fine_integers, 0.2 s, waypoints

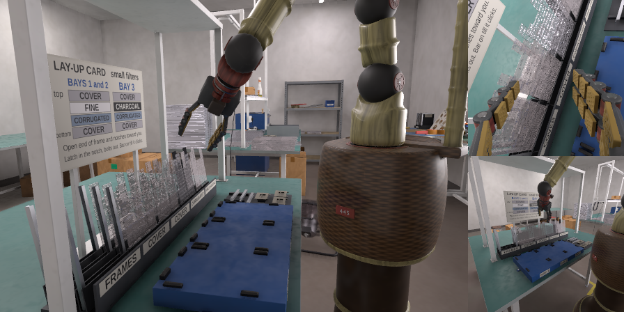R 542 -256 1062, -1 -72 -70, -80 43 -43, 77. Base. Camera 1003 461 1152, -63 -76 -17, -77 64 -2
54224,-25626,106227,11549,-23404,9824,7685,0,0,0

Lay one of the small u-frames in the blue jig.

59857,-22148,106262,13348,-20953,11482,6291,1,1,1
